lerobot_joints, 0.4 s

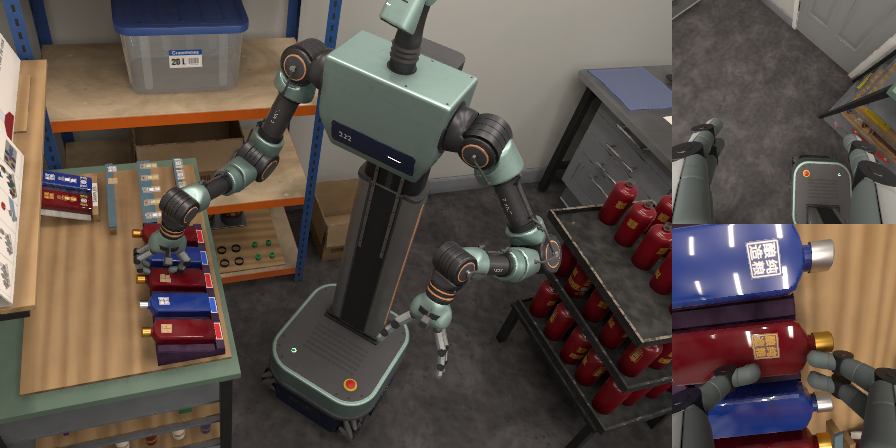R joints 9 14 98 3 -94 46, 508 -356 86, 20 -19 -96, 67 -69 28, 44, tips 0 -31 129, 12 30 131, -12 30 131. L joints -10 41 137 32 -92 119, 421 310 212, 43 0 -90, 0 -100 0, 126, tips 0 75 145, 12 -74 147, -12 -74 147. Torso joints 785. Base. Camera 1209 422 1331, -65 -29 -71, -52 85 13
{"right_j1.pos": 8.8, "right_j2.pos": 14.0, "right_j3.pos": 97.6, "right_j4.pos": 3.3, "right_j5.pos": -94.4, "right_j6.pos": 45.6, "right_grip.pos": 35, "right_thumb_x.pos": 0.0, "right_thumb_y.pos": -31.4, "right_thumb_z.pos": 129.2, "right_index_x.pos": 11.5, "right_index_y.pos": 29.7, "right_index_z.pos": 130.7, "right_middle_x.pos": -11.5, "right_middle_y.pos": 30.4, "right_middle_z.pos": 130.6, "left_j1.pos": -10.4, "left_j2.pos": 40.9, "left_j3.pos": 136.9, "left_j4.pos": 31.9, "left_j5.pos": -92.4, "left_j6.pos": 118.8, "left_grip.pos": 100, "left_thumb_x.pos": 0.0, "left_thumb_y.pos": 75.1, "left_thumb_z.pos": 145.4, "left_index_x.pos": 11.5, "left_index_y.pos": -74.1, "left_index_z.pos": 146.5, "left_middle_x.pos": -11.5, "left_middle_y.pos": -74.1, "left_middle_z.pos": 146.5, "t1.pos": 785.4, "forward.pos": 0.0, "left.pos": 0.0, "turn_left.pos": 0.0}

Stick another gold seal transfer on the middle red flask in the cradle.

{"right_j1.pos": 9.0, "right_j2.pos": 13.2, "right_j3.pos": 98.6, "right_j4.pos": 2.1, "right_j5.pos": -95.9, "right_j6.pos": 58.1, "right_grip.pos": 35, "right_thumb_x.pos": 0.0, "right_thumb_y.pos": -31.6, "right_thumb_z.pos": 129.3, "right_index_x.pos": 11.5, "right_index_y.pos": 30.4, "right_index_z.pos": 131.1, "right_middle_x.pos": -11.5, "right_middle_y.pos": 30.0, "right_middle_z.pos": 130.9, "left_j1.pos": -10.4, "left_j2.pos": 40.9, "left_j3.pos": 136.9, "left_j4.pos": 32.0, "left_j5.pos": -92.4, "left_j6.pos": 118.8, "left_grip.pos": 100, "left_thumb_x.pos": 0.0, "left_thumb_y.pos": 75.2, "left_thumb_z.pos": 145.4, "left_index_x.pos": 11.5, "left_index_y.pos": -74.1, "left_index_z.pos": 146.5, "left_middle_x.pos": -11.5, "left_middle_y.pos": -74.1, "left_middle_z.pos": 146.5, "t1.pos": 785.4, "forward.pos": 0.0, "left.pos": -0.1, "turn_left.pos": 0.0}
